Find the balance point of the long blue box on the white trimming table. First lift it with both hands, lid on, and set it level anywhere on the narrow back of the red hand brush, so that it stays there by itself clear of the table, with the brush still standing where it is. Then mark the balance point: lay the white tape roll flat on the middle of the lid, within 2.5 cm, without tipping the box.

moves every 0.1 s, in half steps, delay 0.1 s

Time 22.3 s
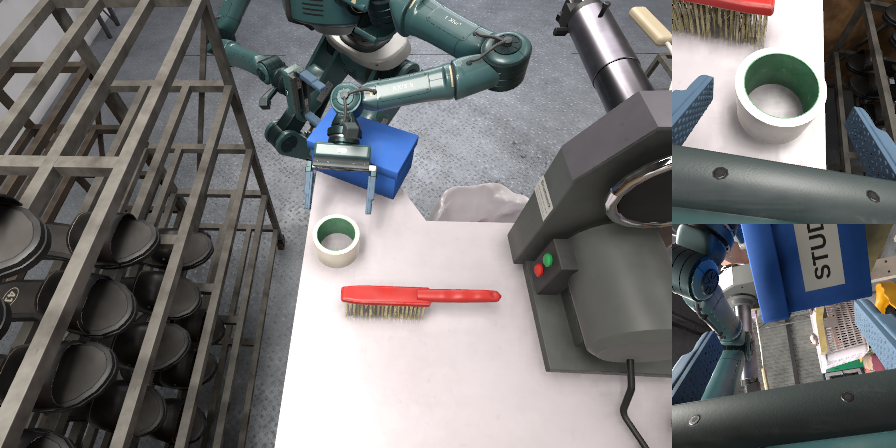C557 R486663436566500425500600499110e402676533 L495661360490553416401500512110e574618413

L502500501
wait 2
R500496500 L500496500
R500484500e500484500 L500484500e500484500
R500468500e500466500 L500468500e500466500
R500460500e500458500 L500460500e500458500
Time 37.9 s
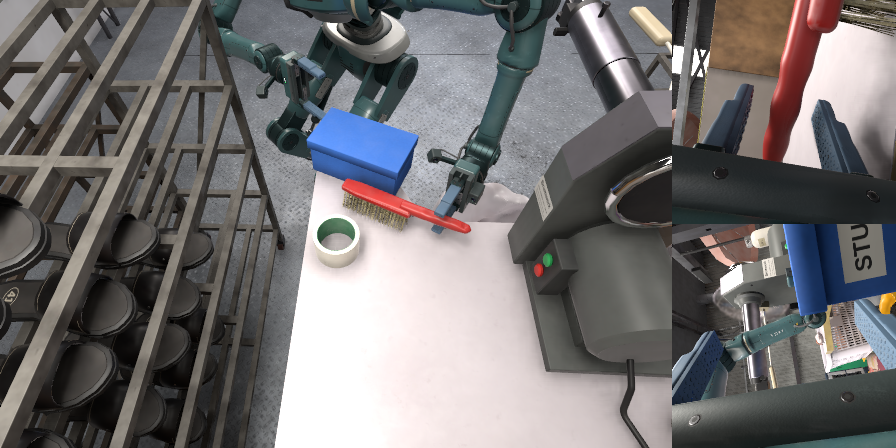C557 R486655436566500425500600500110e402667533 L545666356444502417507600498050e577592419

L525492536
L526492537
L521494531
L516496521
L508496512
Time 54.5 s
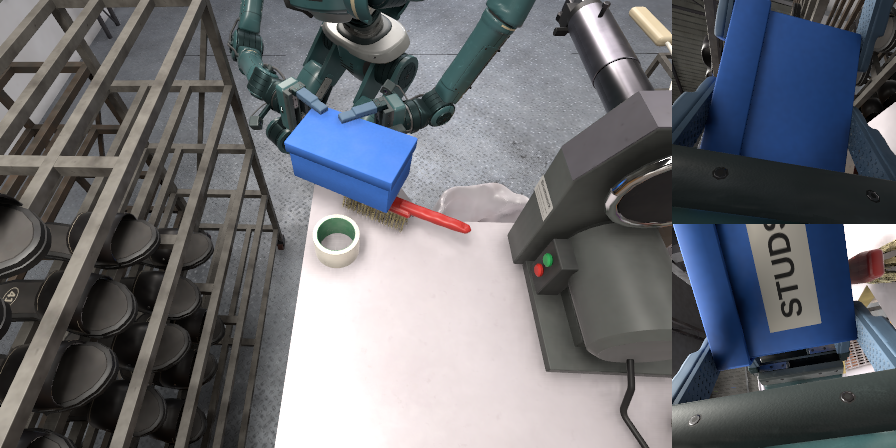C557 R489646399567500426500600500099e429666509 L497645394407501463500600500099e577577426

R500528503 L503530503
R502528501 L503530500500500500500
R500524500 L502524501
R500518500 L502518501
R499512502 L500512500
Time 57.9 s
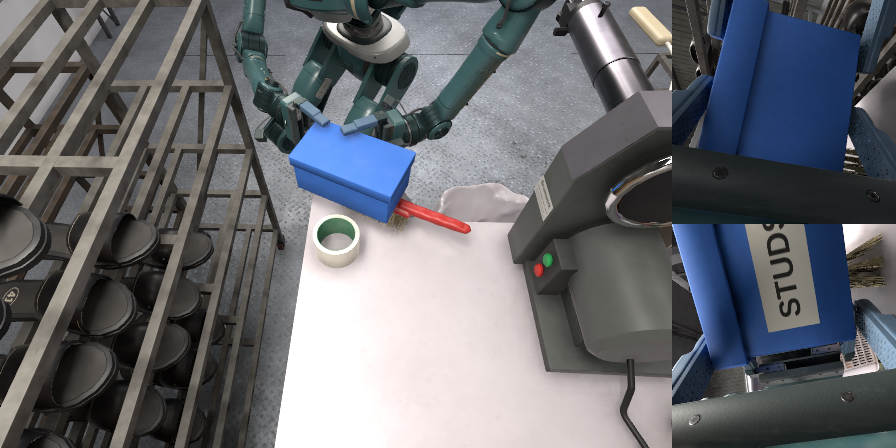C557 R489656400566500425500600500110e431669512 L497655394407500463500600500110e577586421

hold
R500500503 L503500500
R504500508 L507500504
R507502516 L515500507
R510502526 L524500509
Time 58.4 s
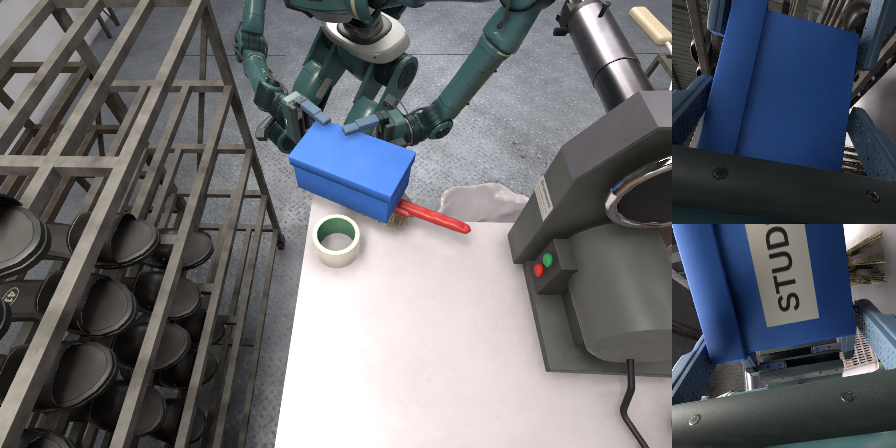C557 R490656401567500425500600500110e431670512 L499655395407500463500600500110e577586421

R512500533 L531500513
R512498539 L535500514
R510500545 L538500513
R508504550 L537500515
R501506555 L534500515
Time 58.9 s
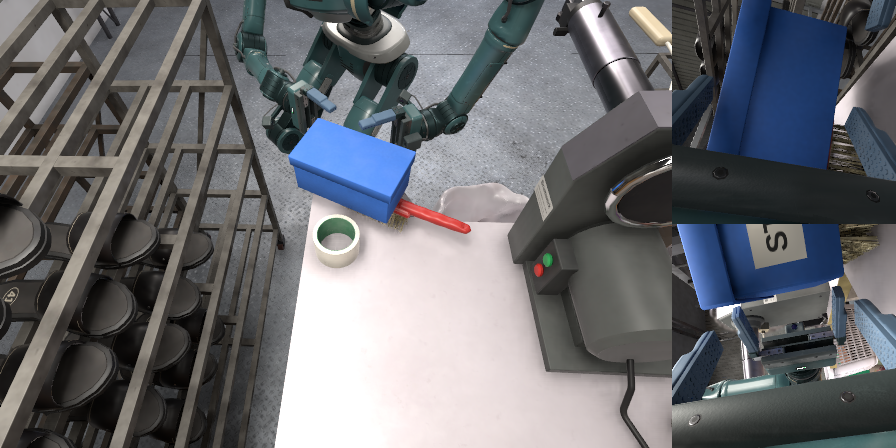C557 R493656410566500425500600500110e429674519 L507655398407500463500600500110e577583422

R496506559501498498500 L525500510
R493506559 L516500506
R492506553
R494504545
R496502530
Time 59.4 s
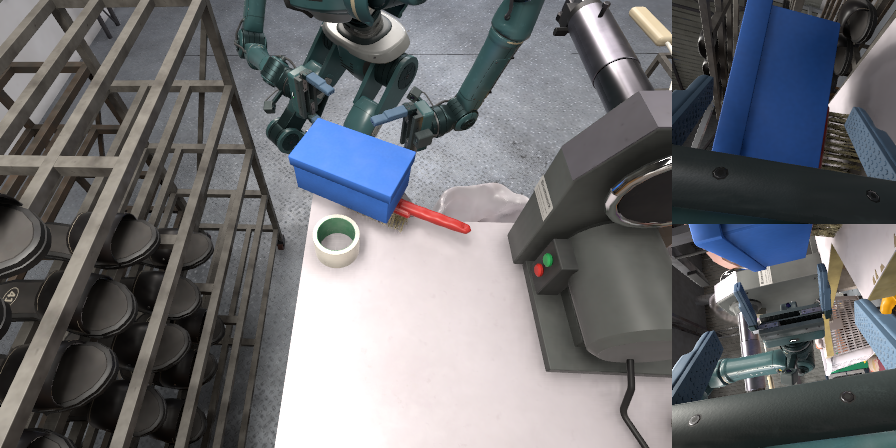C557 R491658427567500426500600501110e426679533 L513655400407500463500600500110e576581423

R498502519
hold
hold
hold
L515500497501494498460
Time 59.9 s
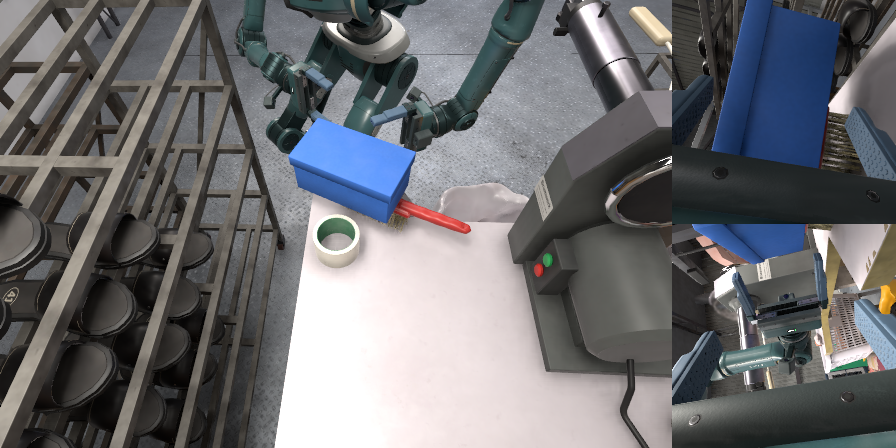C557 R491658431567500426500600501110e425681537 L513655400407500463500600500110e576581423

L535500492500486497460
L559500489498478496460
L576498483498472496460
L584500476498466496466
L586502468498462496500
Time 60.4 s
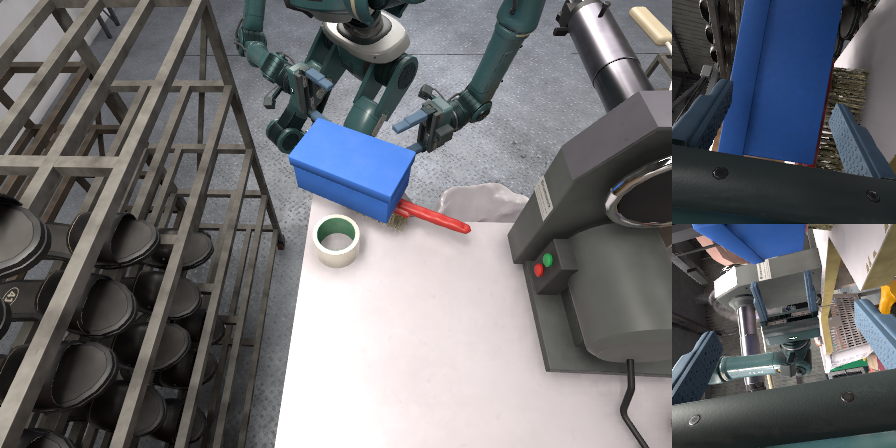C557 R491658430567500426500600501110e425681537 L527654397416502446503600500076e576579424

L578508453498462496500
L564512438498462496500
L549516434498464496500
L541516438500468497500
L531512450500474497500
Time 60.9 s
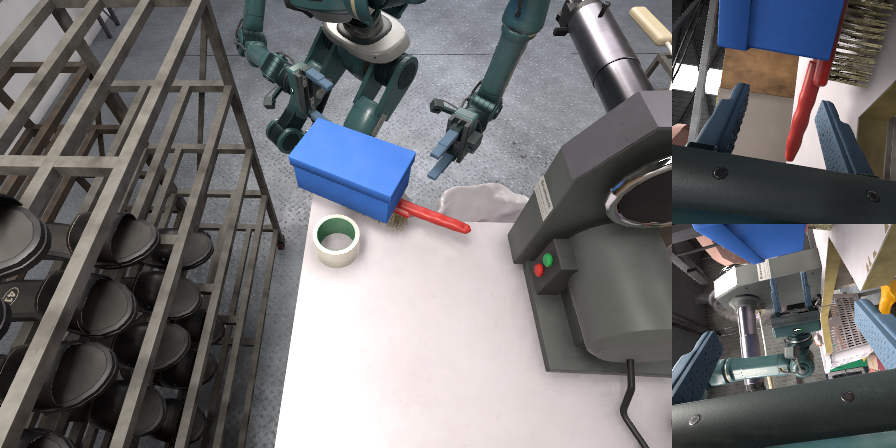C557 R491658430567500426500600501110e425681537 L545657382439504420507600500056e578580425

L521508468500482497500
L511504483
hold
hold
hold
hold
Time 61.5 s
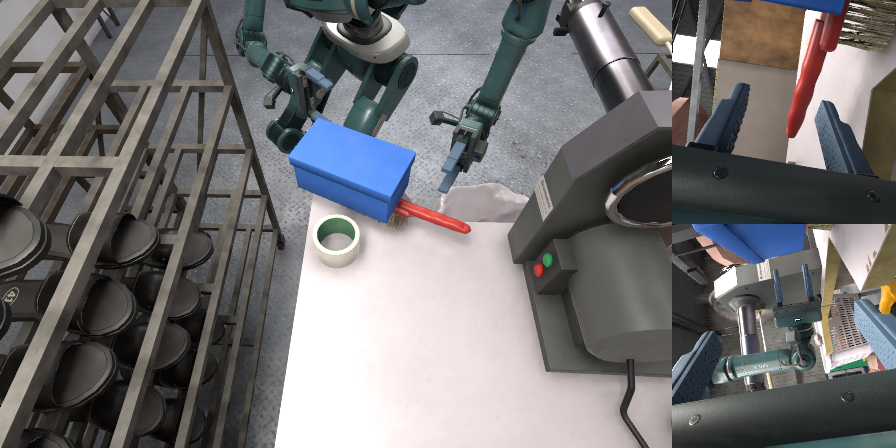C557 R491658430567500426500600501110e425681537 L549659376448504414508600500056e578582425

L497504495500500500492
L490508487
L482516475499500502500
L477522465
L475524464
L475518464
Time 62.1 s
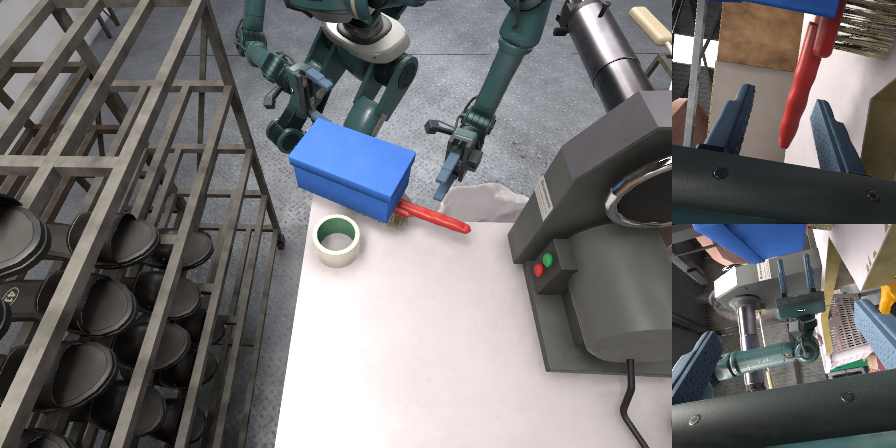C557 R491658430567500426500600501110e425681537 L546662371448503414507600500048e579586423

L478514467500502500500
L481510469
L483508470500500500500
L483506473
L487506481
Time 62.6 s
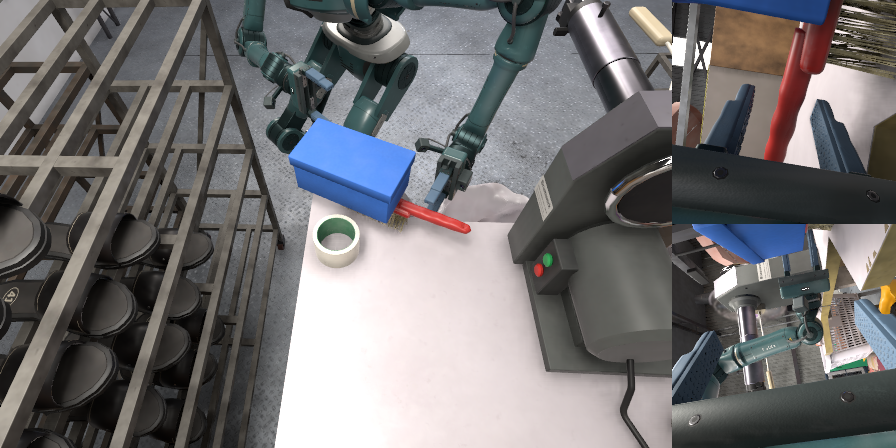C557 R491658430567500426500600501110e425681537 L540665362448503415507600499048e579591421

L492504488
hold
hold
L500500500500500500482
hold
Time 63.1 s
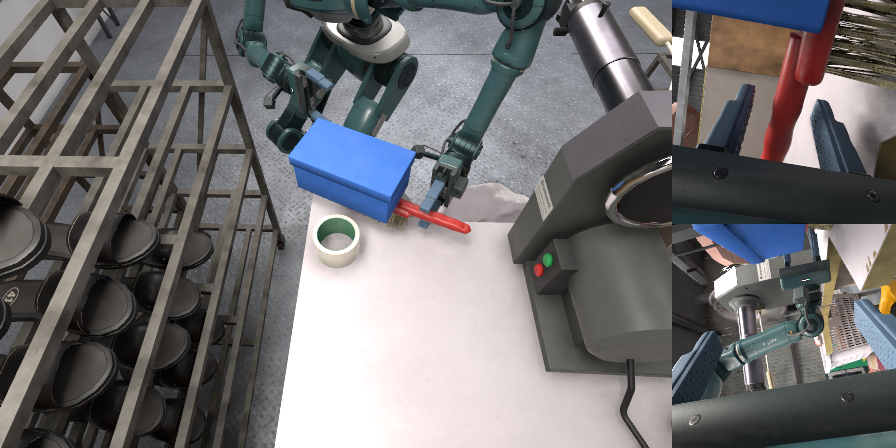C557 R491658430567500426500600501110e425681537 L538667358448503415507600499048e579593420

hold
hold
L502500501500500500470
hold
hold
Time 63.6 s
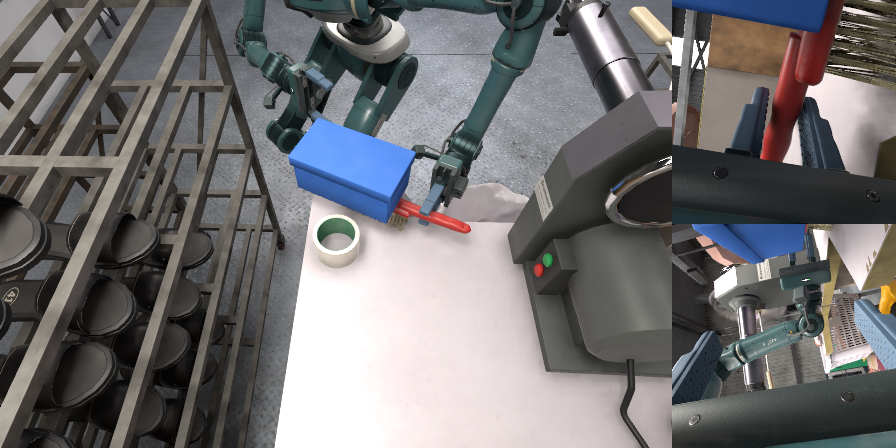C557 R491658430567500426500600501110e425681537 L538667358448503415507600499022e579593420

hold
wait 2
L500496500
L500492500
L500486500
L500480500
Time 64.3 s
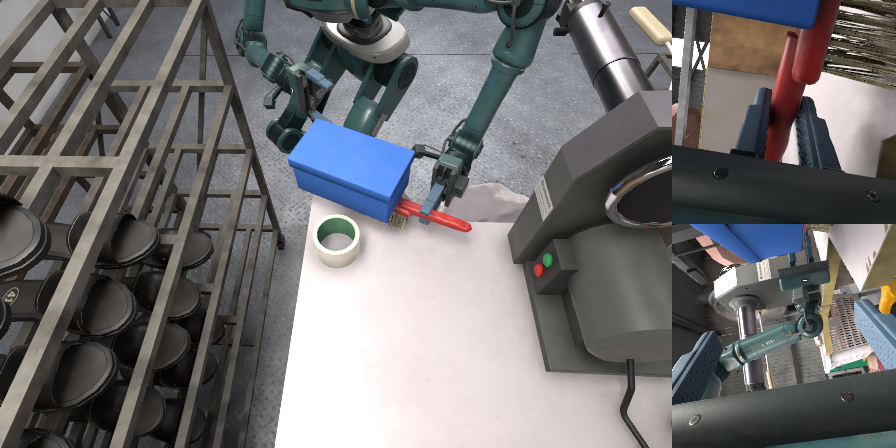C557 R491658430567500426500600501110e425681537 L538666359448503415508600499022e579592420

L500468500
L498456499
L500448497
L501448493502498504500
L503450484502496504500
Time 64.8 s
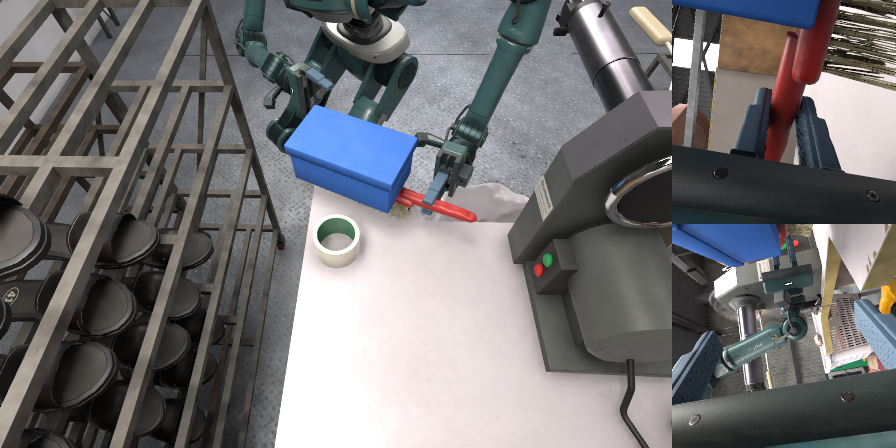C557 R491658430567500426501600501110e425681537 L538657358448503415508600499022e579584424

L503454474500494503500
L503466461500490503500
L508478450499486504500
L507488444499486504500
L508494440500484503500
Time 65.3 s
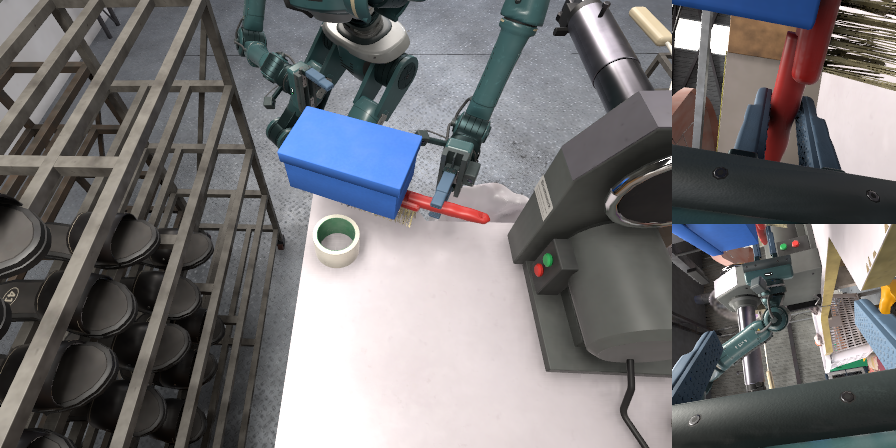C557 R491658430567500426500600501110e425681537 L539647350455503411507600500022e579578428

L508496437502484501500
L508498437500484503500
L508498437500482503500
L507500438500484503500
L508500440500484503500
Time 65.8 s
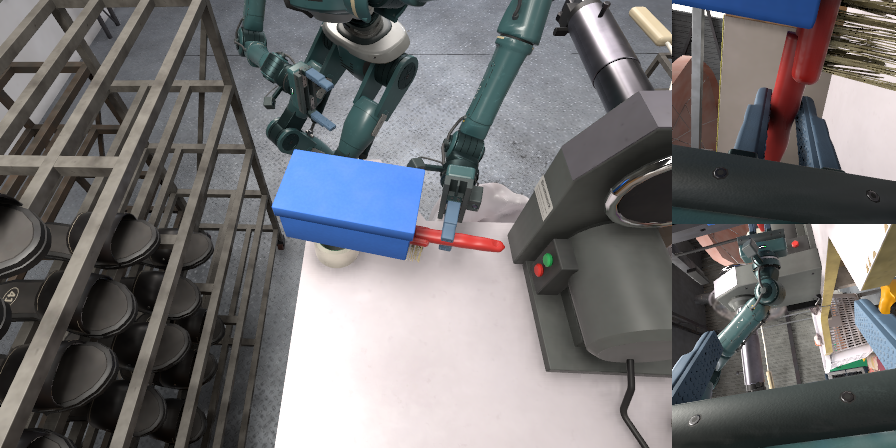C557 R491658430567500426500600501110e425681537 L541646330472503404507600501022e579584424

L510504438499484502500
L507512444499484502500
L505522453500488503500
L502532466500492503500
L502540478500494503500
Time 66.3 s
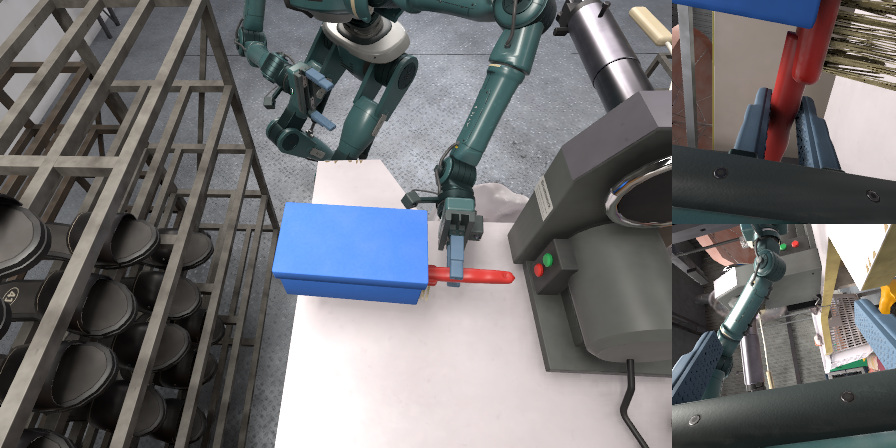C557 R491658430567500426500600501110e425681537 L543650315486503401506600502022e577595418

L502548488
L501548496
L500540500499500502500
L499528502
L499516502
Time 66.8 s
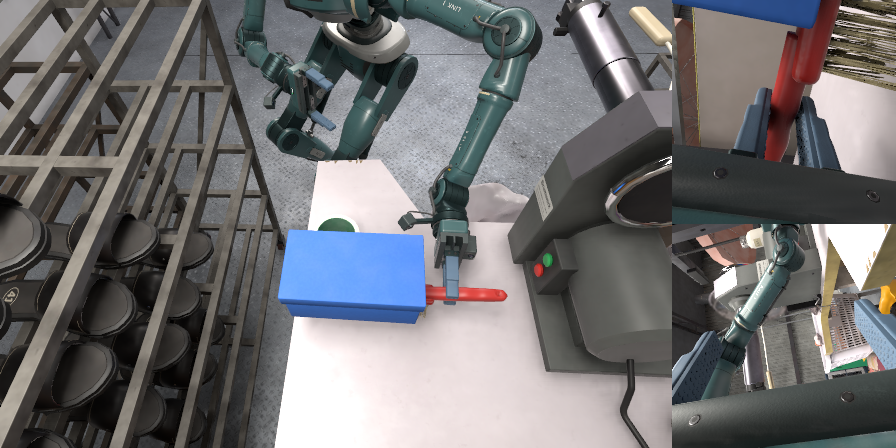C557 R491658430567500426500600501110e425681537 L544661313488503401507600502022e574606414

L502506501
L500502500
hold
hold
hold
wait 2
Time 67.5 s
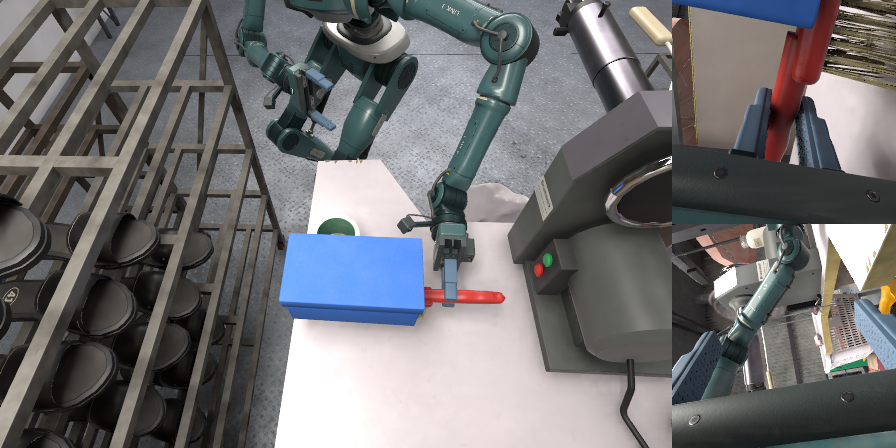C557 R491658430567500426500600501110e425681537 L544664313488503401507600502022e574608413

L500498503499498504500
L500500503
L499502502
L500502500499500502500
L502502501
L502502501
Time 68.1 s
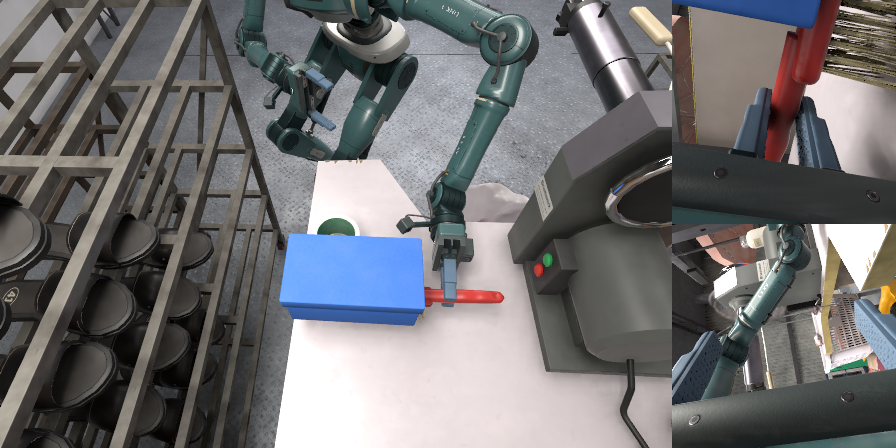C557 R491658430567500426500600501110e425681537 L544664313488502401506600501022e574609413

L500502500
L500502500
L500502500
L500502500
L499502502
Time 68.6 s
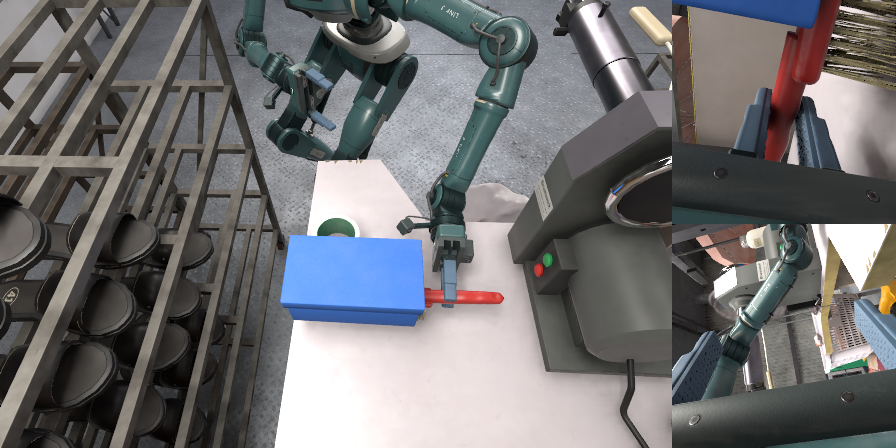C557 R491658430567500426500600501110e425681537 L544665313488502401506600501022e573610413

L499502502
L500502500
L500502500
L499502502
L499502502
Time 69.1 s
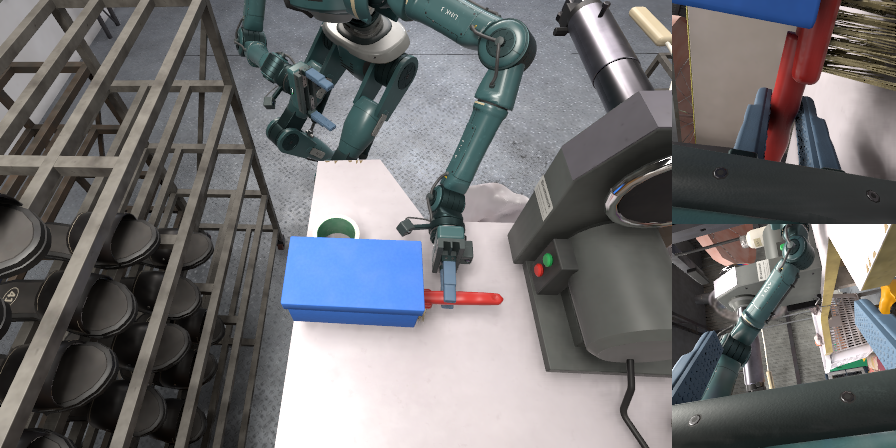C557 R491658430567500426500600501110e425681537 L544666313488502401506600501022e573610413

L500502500
L500504500
L500498500
hold
hold
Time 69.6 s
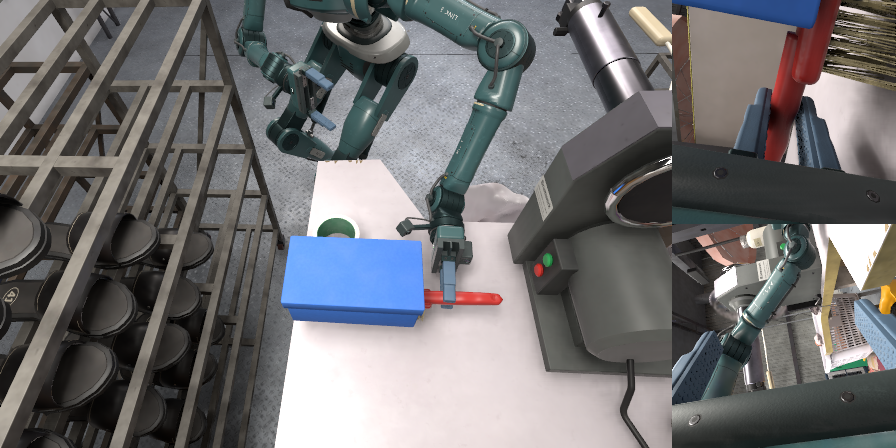C557 R491658430567500426500600501110e425681537 L544667313488502401506600501022e573611413

hold
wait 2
L500500500500500500510
L500500500500500500504
hold
hold
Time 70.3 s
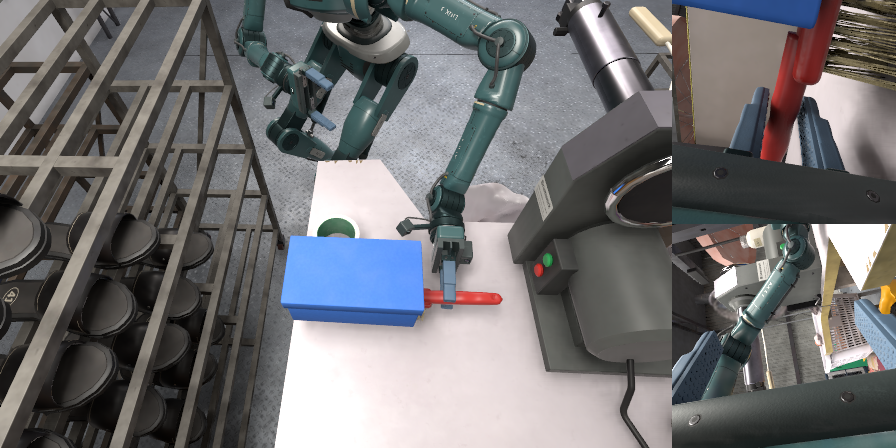C557 R491658430567500426500600501110e425681537 L544666313488502401506600501026e573611413

L500502500500500500520
hold
hold
hold
hold
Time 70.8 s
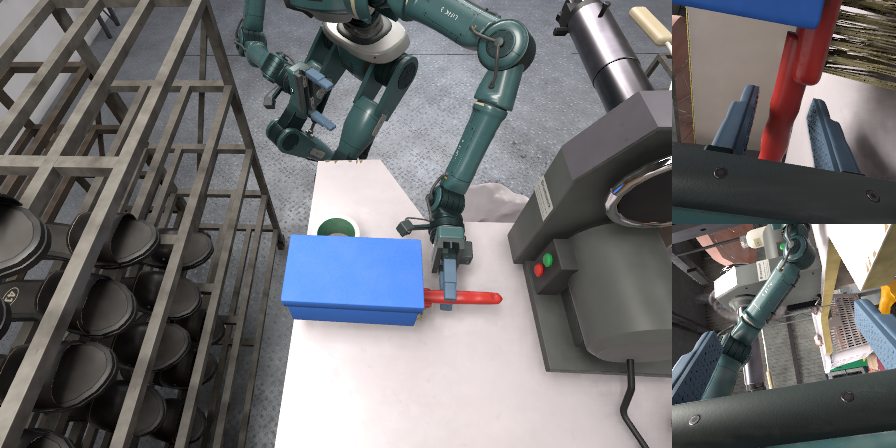C557 R491658430567500426500600501110e425681537 L544667313488502401506600501046e573611413

hold
L500498503
L501498508
L503498518
L504496529
L504492539
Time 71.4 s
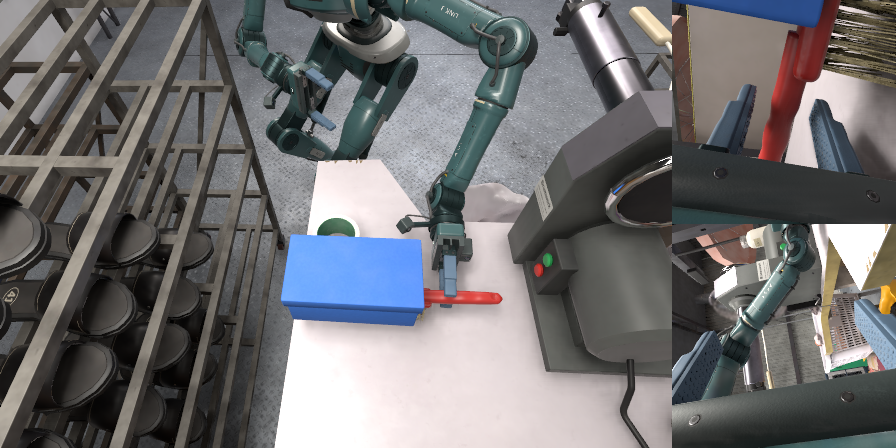C557 R491658430567500426500600501110e425681537 L544666315488502401506600501046e574609413

L506490544
L507484548500500500540
L506472549500500500540
L505458551500500500540
L506450549500500500540
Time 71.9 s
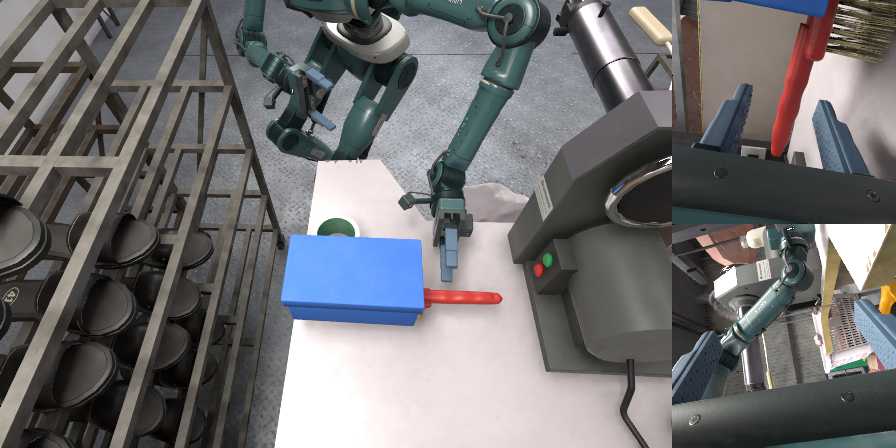C557 R491658430567500426500600501110e425681537 L545663326488502401506600501052e576599416

L506450544498500499540
L505462532498500499536
L503478518
hold
L500498500
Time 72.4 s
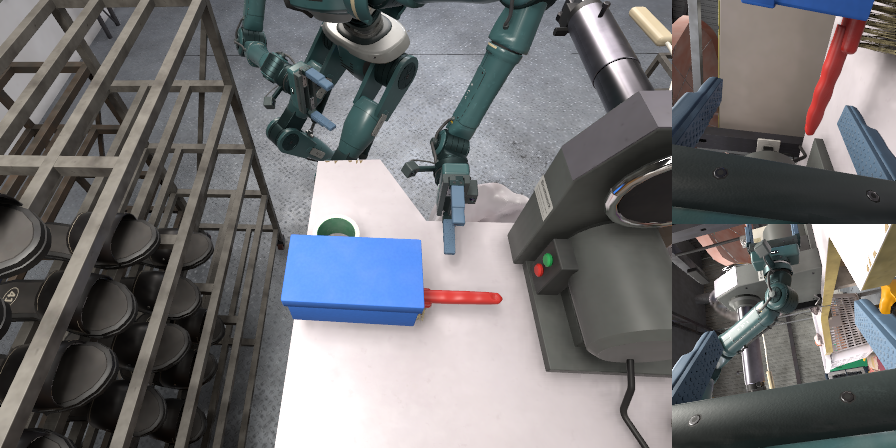C557 R491658430567500426500600500110e425681537 L547651338488502401507600501101e577586421

hold
hold
L493500502502498507500
L486500507505496512500
L477500512510494519500
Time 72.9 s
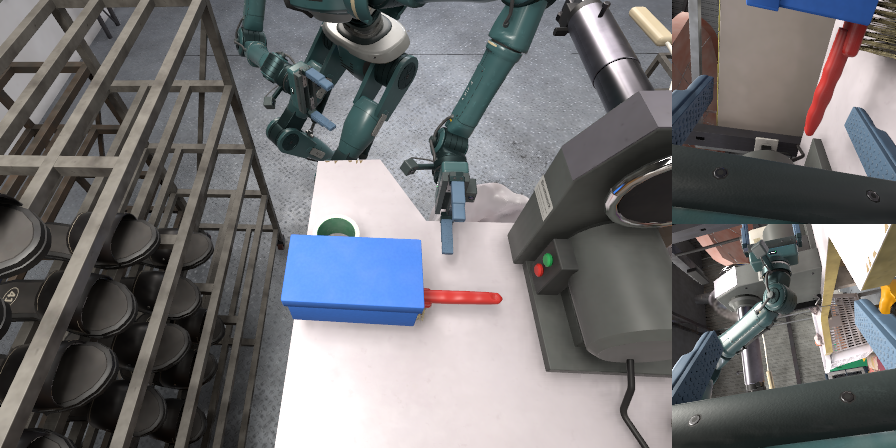C557 R491658430567500426500600501110e425681537 L546651338489502401504600501110e577585421

L469500516514492527500
L463500519516492531500
L463500519517490532500
L463500519517490532500
L463500519516492531500
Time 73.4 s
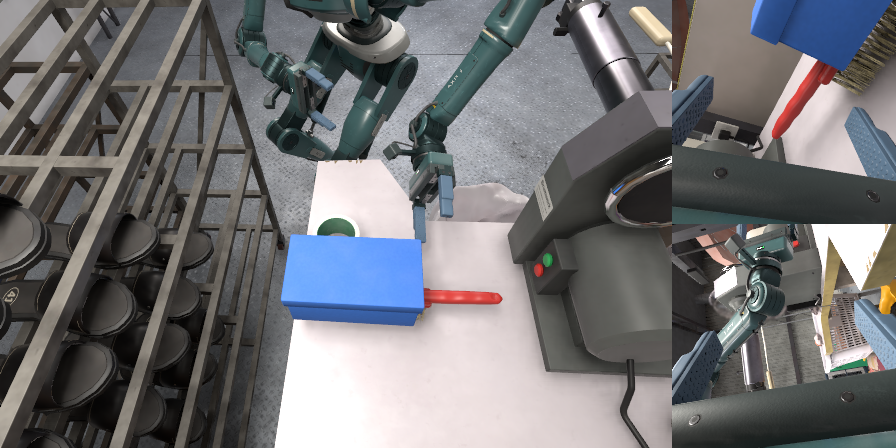C557 R491658430567500426500600501110e425681537 L537651343495515401476596515110e578584423

L463500519516490531500
L463502519516490531500
L462502518515490533500
L461500519516490534500
L459500521517490532500
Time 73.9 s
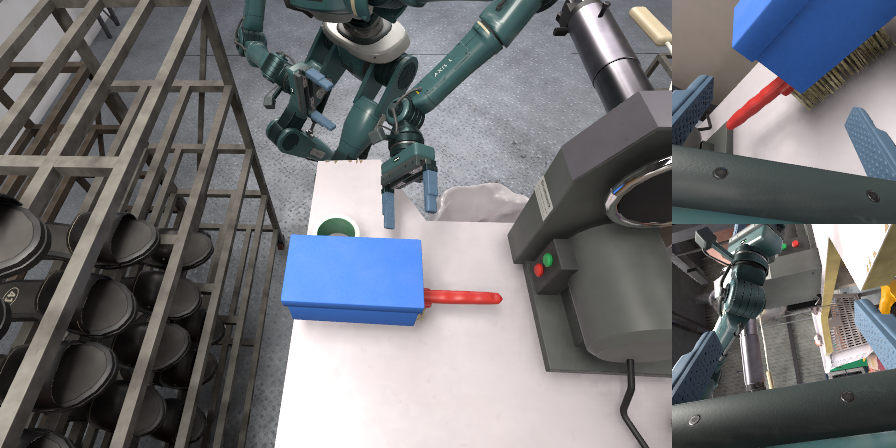C557 R491658430567500426500600501110e425681537 L527652348497528404446580525110e579586423

L459500521517492532500
L461500519516490534500
L462500521516490534500
L461500519516490531500e505522497
L459500521516490531500
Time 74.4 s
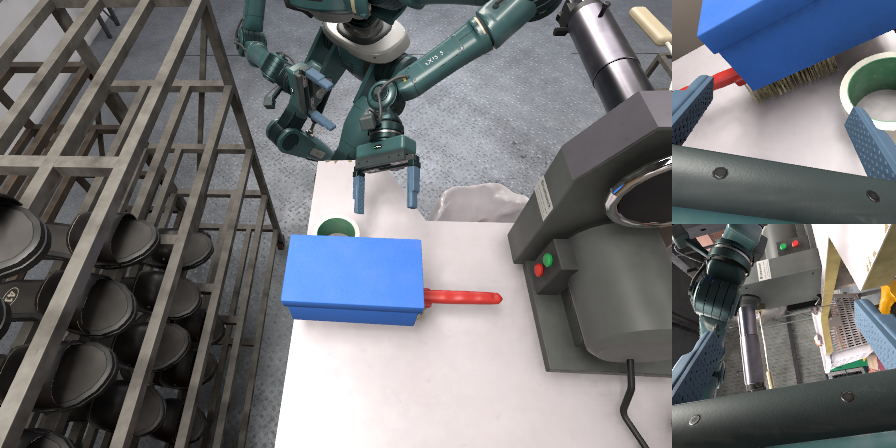C557 R491658430567500426500600501110e425681537 L516652354495542410421554530110e580589423

L461500519516492531500
L461500519516492531500
L462500521516490531500
L459500521516490531500
L461500519516492531500
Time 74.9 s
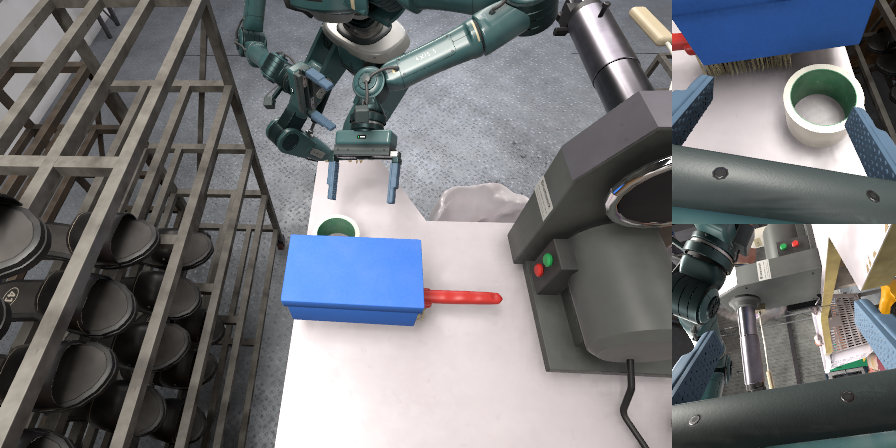C557 R491658430567500426500600501110e425681537 L506652359489552416408526529110e580594421

L462498518514492530500
L473500514511494522500
L482500509507496514500
L491498505504498508500
hold
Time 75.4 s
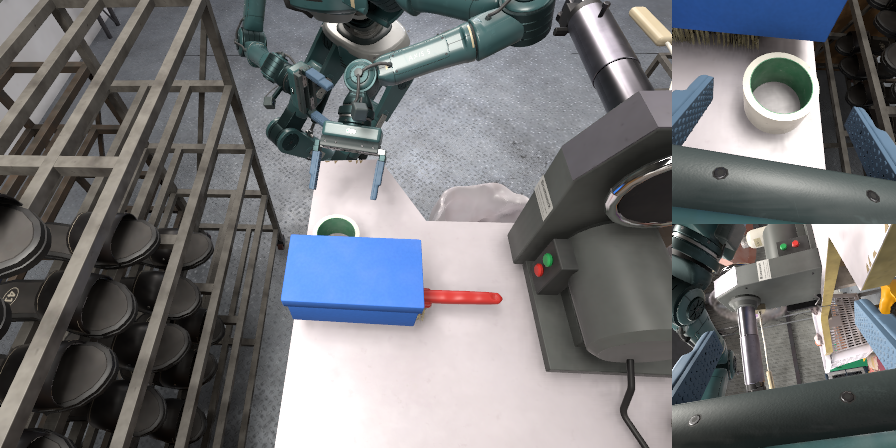C557 R491658430567500426500600501110e425681537 L497652364481559421403500524110e579598419

hold
hold
L499512494
L497524487
L495540478
L493552474501500498500
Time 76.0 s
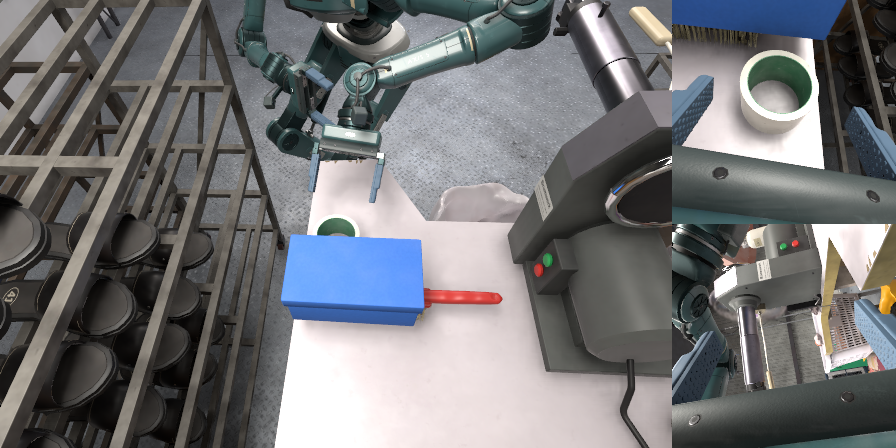C557 R491658430567500426500600500110e425681537 L497653363481559421403499524110e578599418

L493554471
L493548468
L493542468498498499500
L491536467
L493532468500500500500
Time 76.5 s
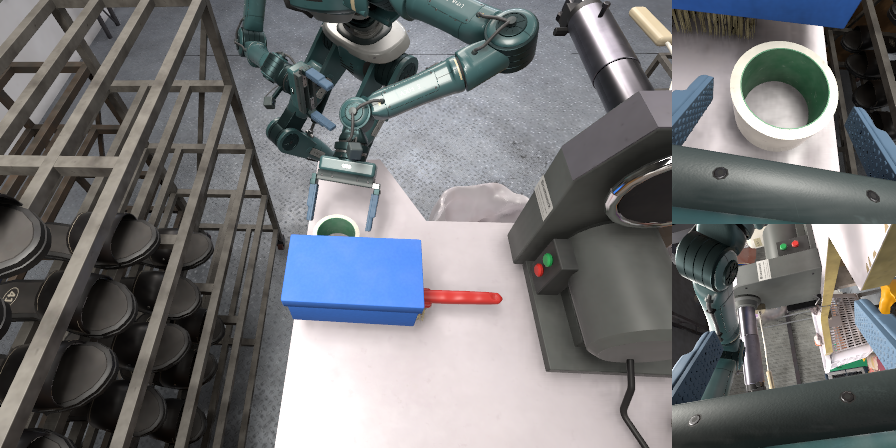C557 R491658430567500426500600501110e425681537 L495667354482559421403500523110e573608413

L494528469
L495522478
L497514487
L499506494
hold
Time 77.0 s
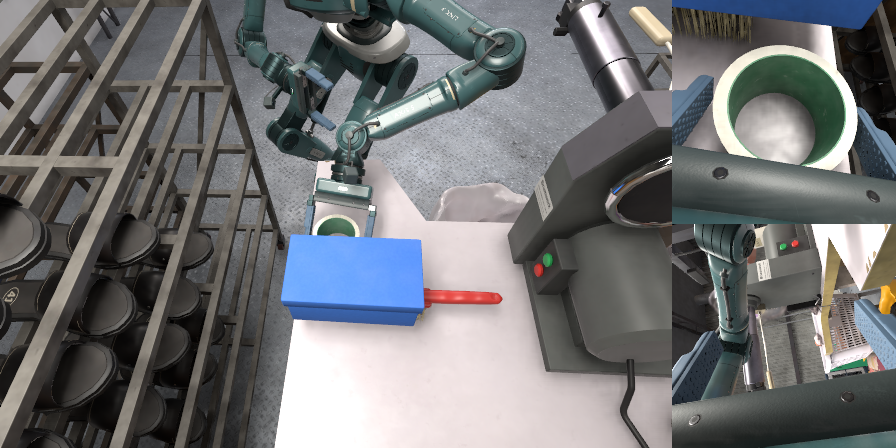C557 R491658430567500426500600501110e425681537 L493674347482559421403500523110e570614410

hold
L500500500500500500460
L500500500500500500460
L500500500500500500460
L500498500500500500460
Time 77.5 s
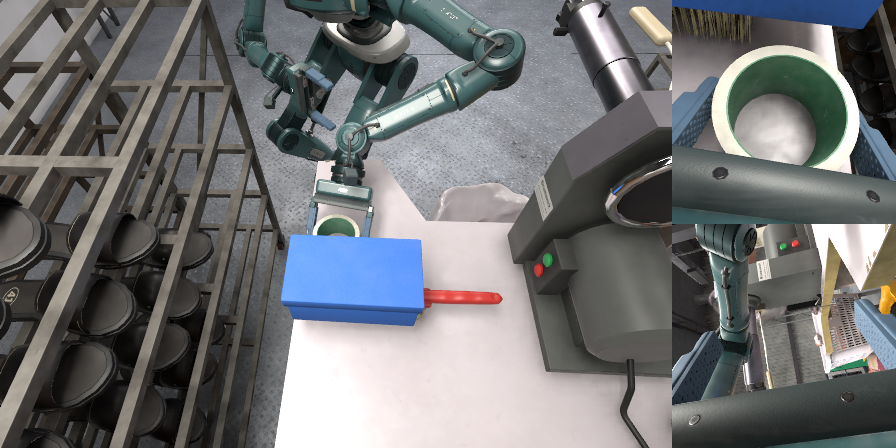C557 R491658430567500426500600501110e425681537 L493675347482559421403500523099e570614410

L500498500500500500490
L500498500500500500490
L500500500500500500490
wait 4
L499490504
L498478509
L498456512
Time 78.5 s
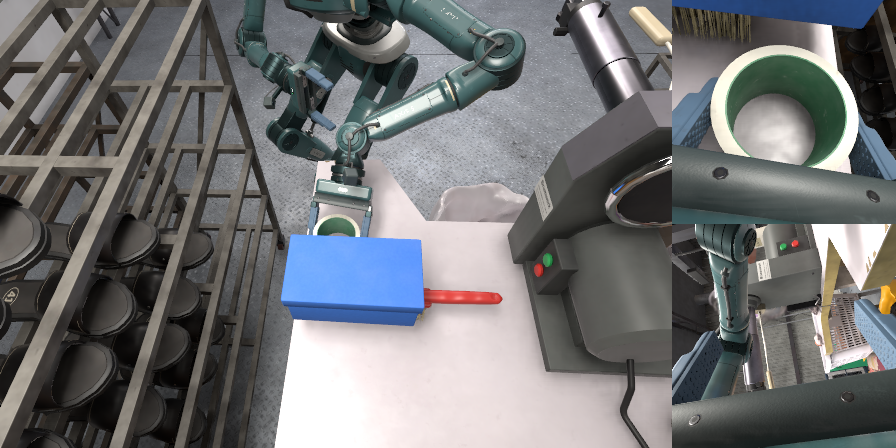C557 R491658430567500426500600501110e425681537 L493674347482559422403500523094e570614410

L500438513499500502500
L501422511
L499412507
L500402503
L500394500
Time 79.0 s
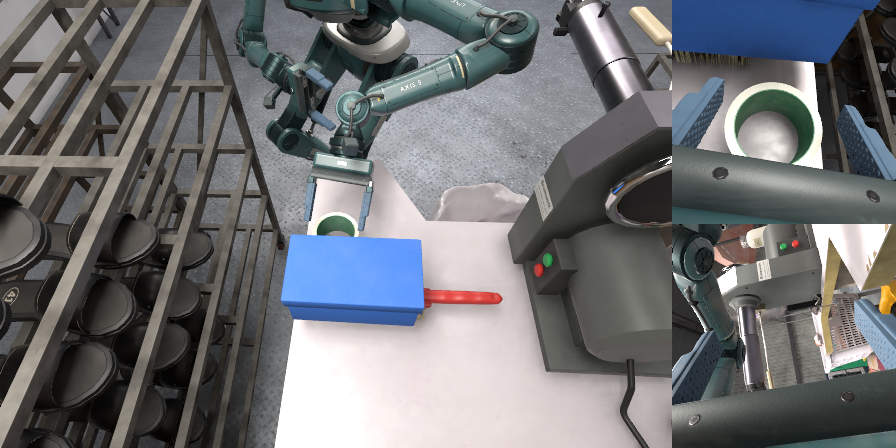C557 R491658430567500426501600500110e425681537 L493656350481559421403500523094e574607413

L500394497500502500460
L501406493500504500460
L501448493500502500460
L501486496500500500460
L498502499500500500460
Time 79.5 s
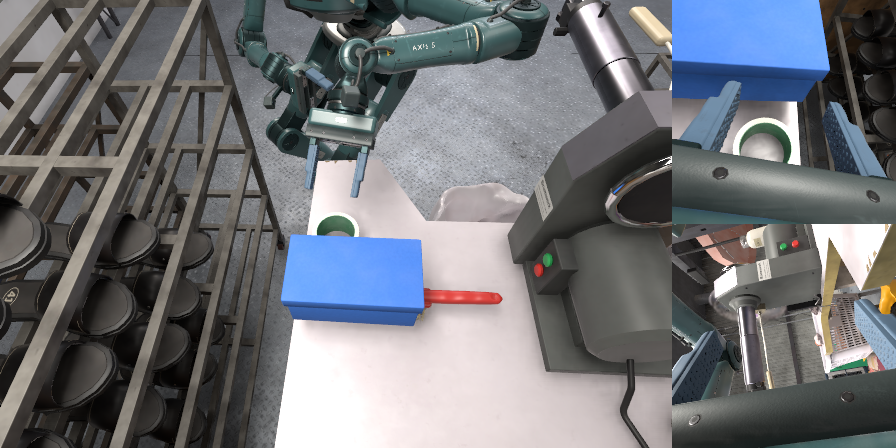C557 R491658430567500426500600500110e425681537 L493632350480559422403500525069e576603415

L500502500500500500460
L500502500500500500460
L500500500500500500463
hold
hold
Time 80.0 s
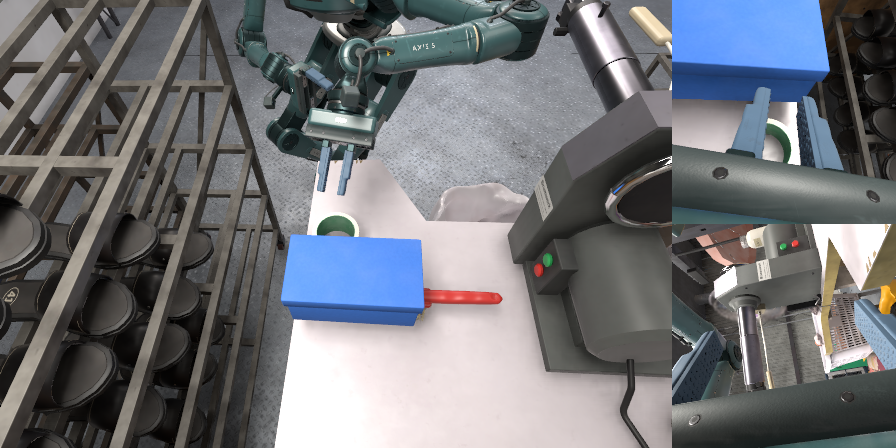C557 R491658430567500426500600501110e425681537 L493632350480559422403500525019e576603415

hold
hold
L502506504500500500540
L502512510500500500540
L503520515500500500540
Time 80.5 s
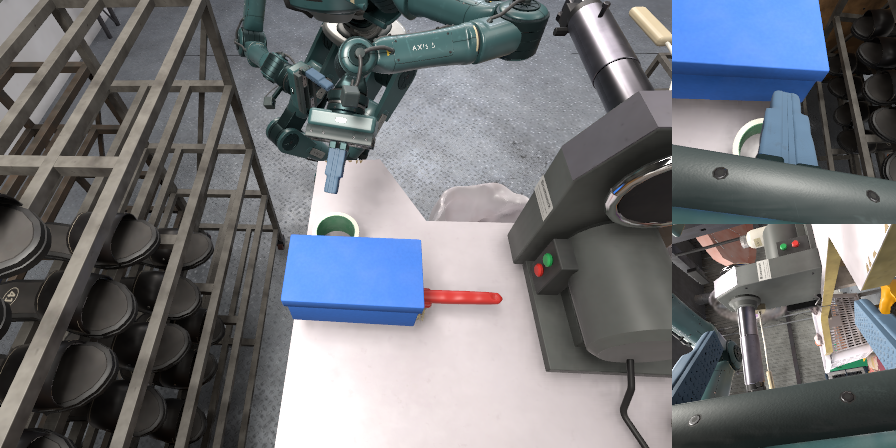C557 R491658430567500426500600501110e425681537 L493632350480559422403500525003e576603415

L505526519500500500540
L505532525500498500540
L507534526500498500540
L507532524500500500540
L504530524500500500540
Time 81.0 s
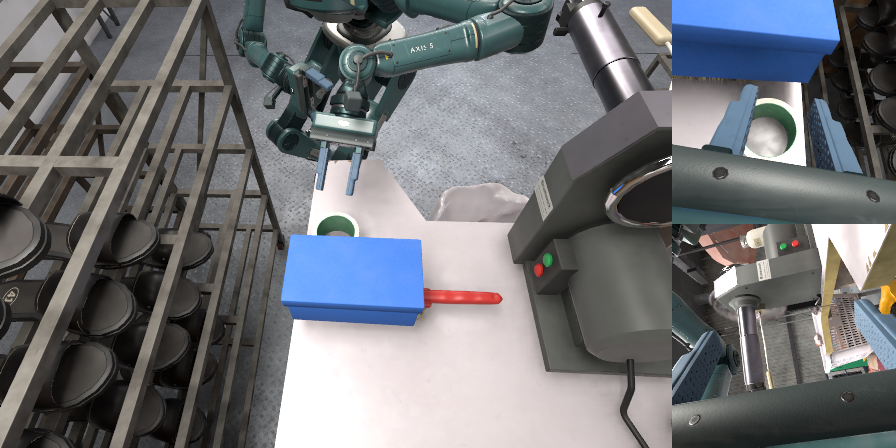C557 R491658430567500426500600501110e425681537 L495639356481559421403500524048e577600417

L505530525500500500540
L507532526500500500540
L507532524500500500535
L505530522
L503524518
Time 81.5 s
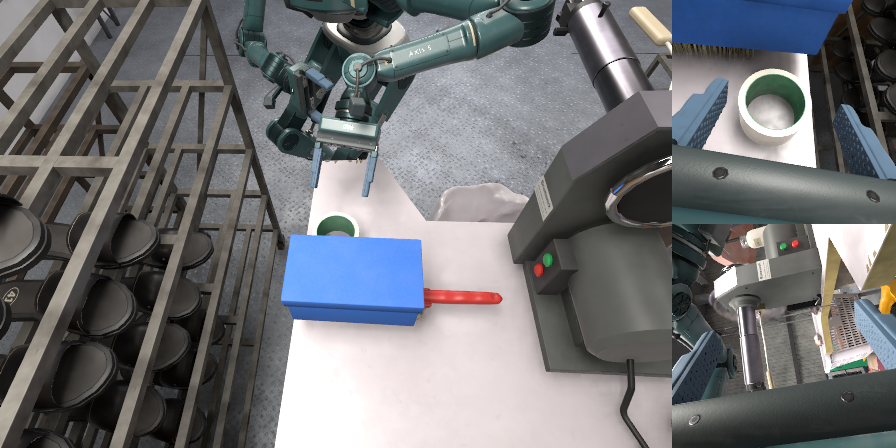C557 R491658430567500426500600501110e425681537 L496648362480558421403500524093e578598419

L504514511
L501508506
hold
L500500500
L501498498500498500500
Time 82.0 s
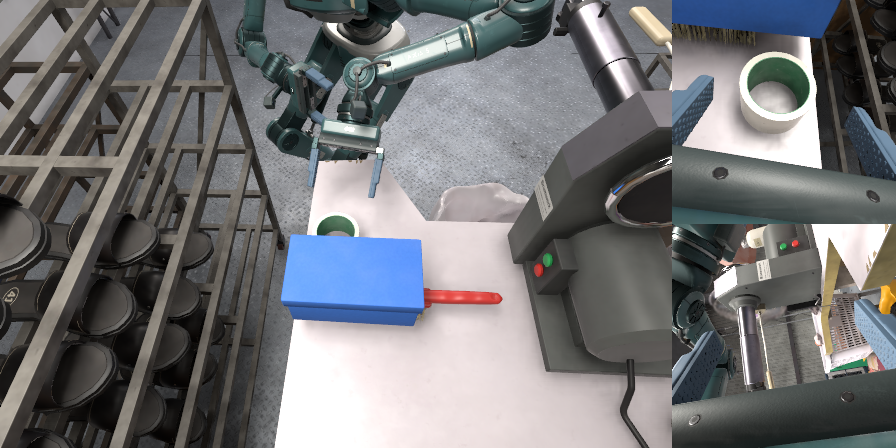C557 R491658430567500426500600501110e425681537 L497652365480558421403500524110e578598419

hold
L500500500
L500502500
L498510496
L496522489
L495540481
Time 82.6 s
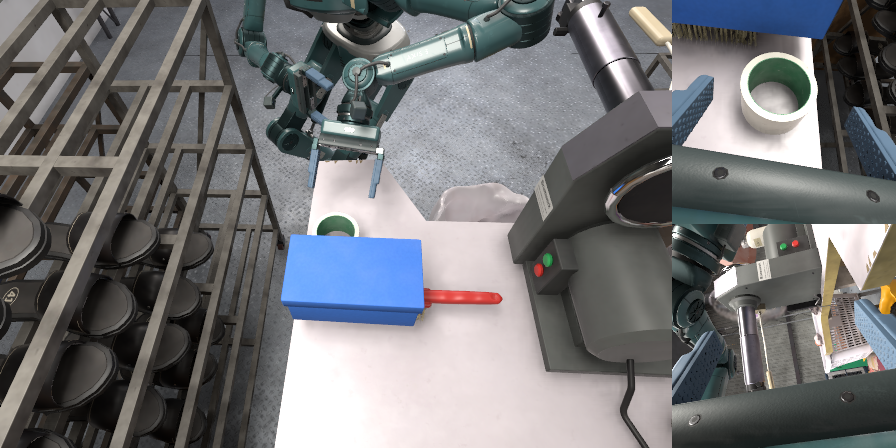C557 R491658430567500426500600501110e425681537 L497652365481558421403500523110e578599418

L494554472
L493556468
L491554467501500498500
L491546467
L491538467
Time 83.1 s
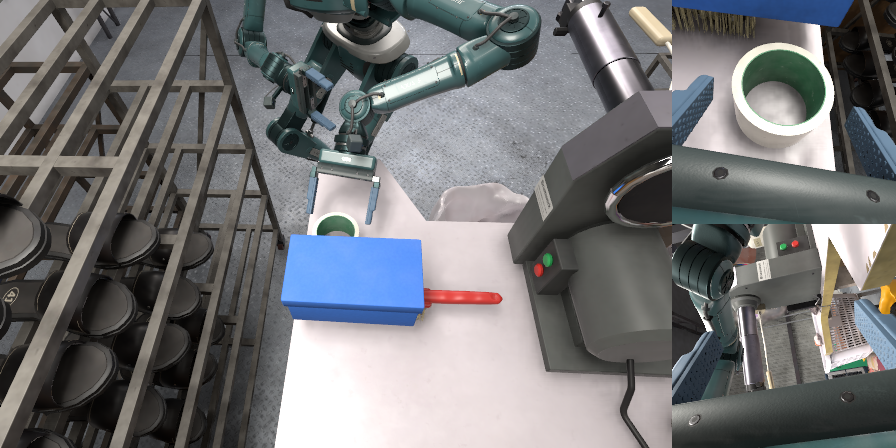C557 R491658430567500426500600501110e425681537 L495666357481559421403500523110e574607413

L493532468
L494528469
L495520478
L496512486
L499506494
